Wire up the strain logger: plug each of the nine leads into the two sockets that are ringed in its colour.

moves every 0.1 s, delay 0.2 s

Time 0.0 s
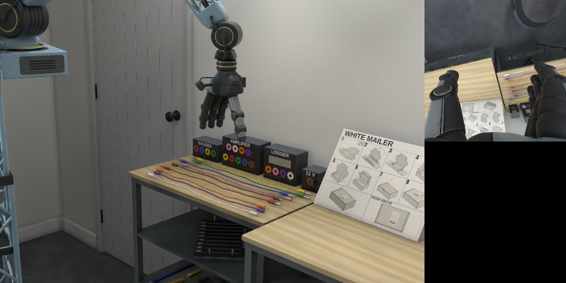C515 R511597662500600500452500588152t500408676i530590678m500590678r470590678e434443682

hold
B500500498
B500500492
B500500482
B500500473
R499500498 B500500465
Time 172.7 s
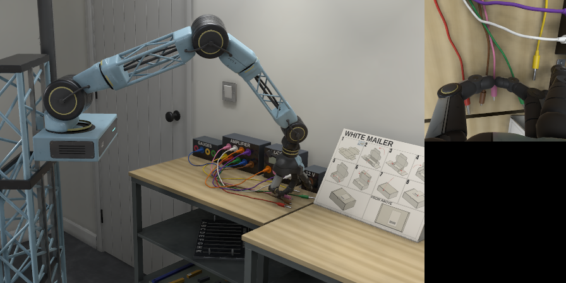C515 R569678745493597521575491565000t500487658i530616664m500508661r470616664e496530700

R486472509498478500500t500506496m500490494
R481479516497469499500t500507496i500498501m500489493r500498501
R479485518496466498500i500501499m500488493r500497502
R478488519496465498500i500501499r500496503
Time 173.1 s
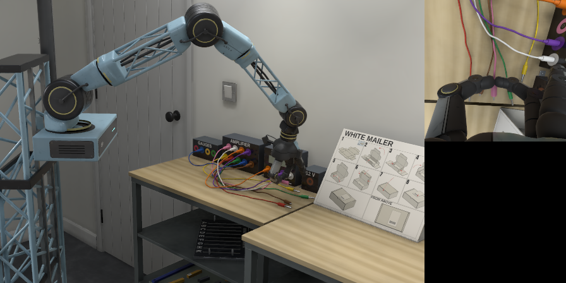C515 R564666748489598517554492584000t500487658i530614666m500508661r470615665e492521701

R479489522497464497500t500508495i500498501m500487492r500495503
R480490523497464497500
R481491524497465497500t500509495i500496503m500485491
R484490525498465496500t500510494i500495503m500485490r500497502
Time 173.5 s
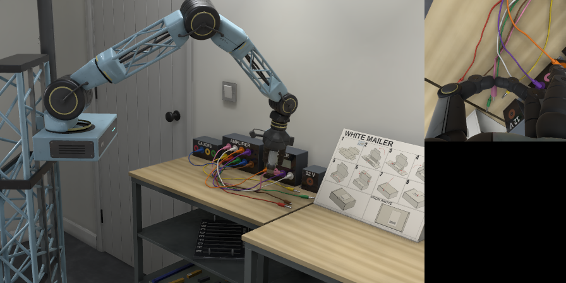C515 R555661757488599505504495600000t500487658i530612667m500508661r470609669e489516707

R486490526499465496500
R490490526499465496500m500483489r500497502
R494490526499465496500t500511493i500496502r500497502
R501496528500471496500m500482488
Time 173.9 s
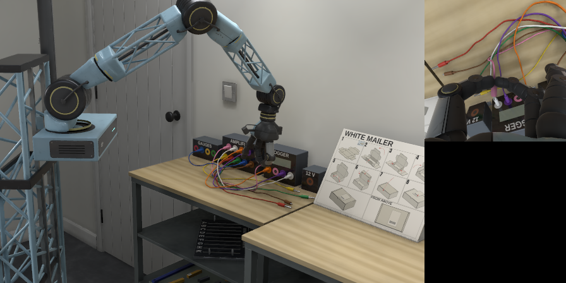C515 R549657767493600498453499588000t500487658i530607670m500508661r470606670e486513712

R509505530501481498500t500512493i500496502m500481488r500497501
R511519525501490499500t500512492i500497502m500480487r500497501
R507533513
R504536506t500513491i500497502m500479485r500498501
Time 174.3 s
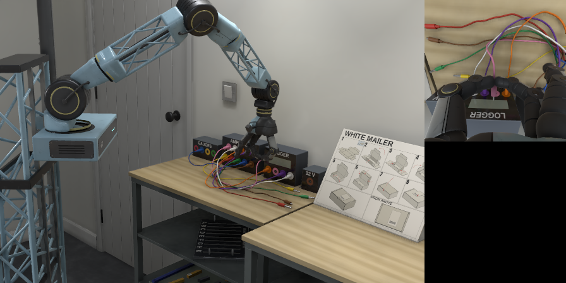C515 R552659779498600497428501569000t500487658i530603672m500508661r470602672e489518718

R506531505
R507524507500500499500t500514491i500497501m500478484r500497502
R507519507t500515491i500497501m500477484r500497502
R505512505
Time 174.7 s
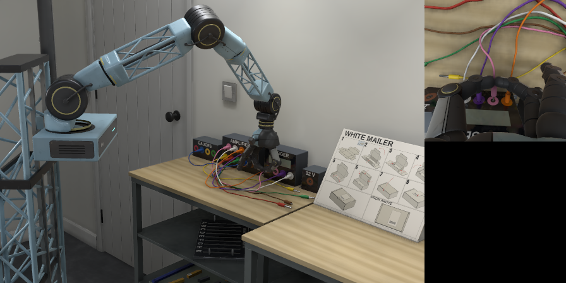C515 R554672782498600496428501569000t500487658i530600674m500508661r470601673e494528722

R503506502t500515490i500497501m500475483r500497501
R501501501
Rt500516489i500498501m500475481r500497501
R500500500
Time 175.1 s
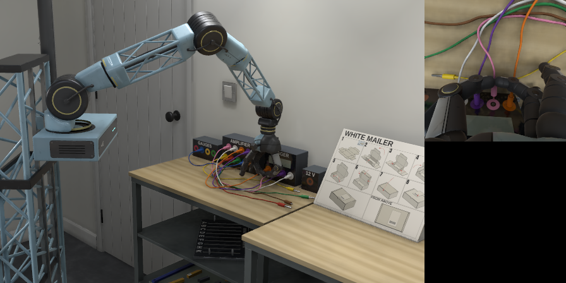C515 R556676783499600496428501569000t500488659i530596675m500508661r470597675e495531724

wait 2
R503502502
R506503505501499499500
R507503506
R506500506
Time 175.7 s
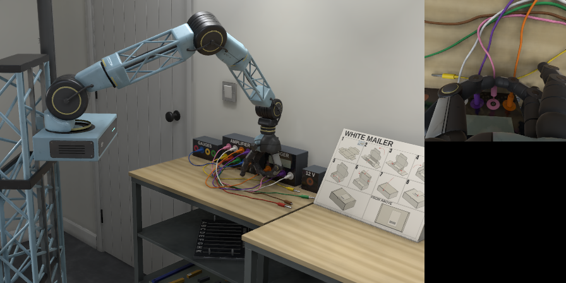C515 R556676784499600497428502569000t500488659i530596676m500508661r470595676e495532724

R506499507
R507499507i500499501
R506500506
hold
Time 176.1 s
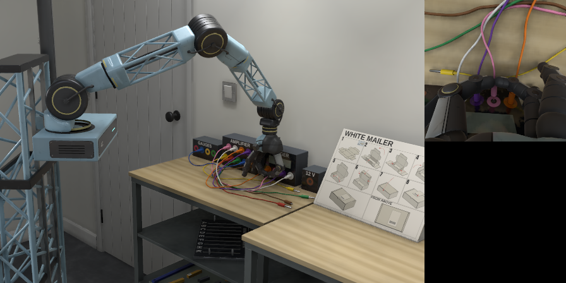C515 R558676785499600497427502569000t500488659i530596676m500508661r470595676e496534725

hold
R501501501
R497501497
R493500494500499502500
